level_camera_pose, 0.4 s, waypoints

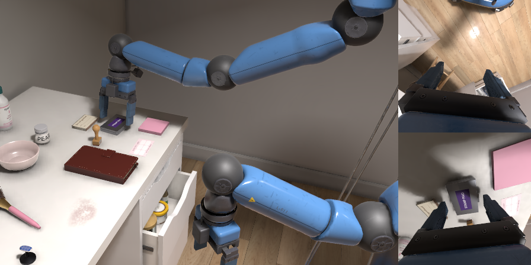R -218 666 1174, -7 98 -16, 92 0 -39, 84. L 70 683 625, 0 100 0, 48 0 -88, 94. Camera 700, 3 51 86, 100 -6 0
R445666544493598484592500461084 L518671406500600500548500412094

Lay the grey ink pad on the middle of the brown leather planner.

R446670543493598484592500461084
